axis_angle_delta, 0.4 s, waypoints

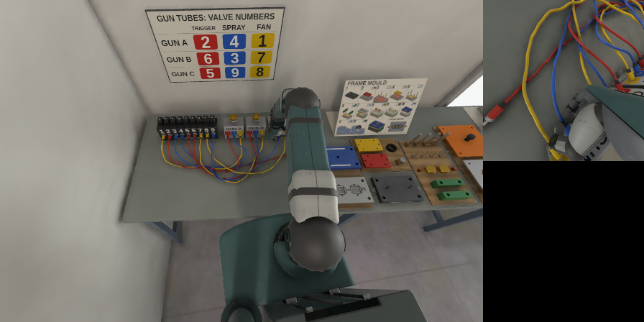R 651 -159 42, 19 -63 -75, 5 77 -63, 6, tips 20 32 106, 19 62 108, 7 44 67. Base. Head -10 59. Camera 7 161 948, 51 -9 -86, -17 -98 0

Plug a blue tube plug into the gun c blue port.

position: -0.1 0.0 0.0; rotation: 0.37 0.77 0.51 0.1; gripper: 0.0; thumb: -0.2 0.5 0.0; index: 0.0 -0.5 0.0; middle: 0.0 0.0 0.7
base: 0.0 0.0 0.0
